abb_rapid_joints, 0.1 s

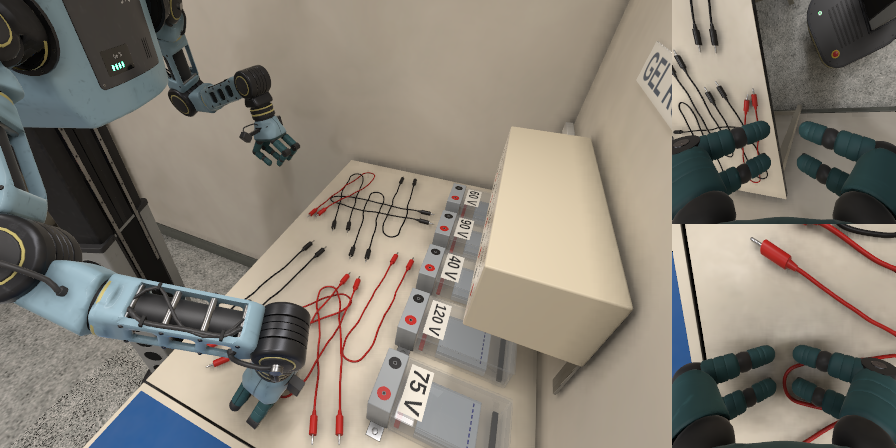R joints 23 42 -33 63 59 -86 -61, 404 -383 0, -26 14 -96, 46 89 0, 14, tips 19 -15 109, 19 15 109, -19 15 109, -19 -15 109. L joints -14 25 -20 135 16 -98 4, 332 164 131, 22 -10 -97, -84 48 -24, 24, tips 19 20 109, 19 -20 109, -19 -20 109, -19 21 109. Torso joints 883. Base. Camera 551 -643 580, -7 78 -63, 100 7 -2
T_ROB_R: MoveAbsJ [23.4,42.1,-33.5,62.9,59.3,-86.3,-60.9], vmax, fine, tool0;
T_ROB_R: g_MoveTo 14.3;
T_ROB_R: Set_thumb [18.6,-15.2,108.8];
T_ROB_R: Set_index [18.6,15.4,109.1];
T_ROB_R: Set_middle [-18.6,15.3,108.9];
T_ROB_R: Set_ring [-18.6,-15.4,108.9];
T_ROB_L: MoveAbsJ [-14.3,24.6,-20.0,135.3,16.4,-97.7,3.5], vmax, fine, tool0;
T_ROB_L: g_MoveTo 23.8;
T_ROB_L: Set_thumb [18.6,20.3,109.0];
T_ROB_L: Set_index [18.6,-19.8,109.2];
T_ROB_L: Set_middle [-18.6,-20.5,109.2];
T_ROB_L: Set_ring [-18.6,20.5,109.2];
Set_torso [883.3];
Set_base [0.0,0.0,0.0];

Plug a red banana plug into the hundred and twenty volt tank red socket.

T_ROB_R: MoveAbsJ [23.5,41.9,-33.6,62.3,59.3,-86.1,-61.3], vmax, fine, tool0;
T_ROB_R: g_MoveTo 9.5;
T_ROB_R: Set_thumb [18.6,-11.1,108.8];
T_ROB_R: Set_index [18.6,10.4,109.1];
T_ROB_R: Set_middle [-18.6,10.4,108.9];
T_ROB_R: Set_ring [-18.6,-10.4,108.9];
T_ROB_L: Set_thumb [18.6,20.4,109.0];
T_ROB_L: Set_index [18.6,-19.8,109.3];
T_ROB_L: Set_middle [-18.6,-20.5,109.3];
T_ROB_L: Set_ring [-18.6,20.5,109.3];
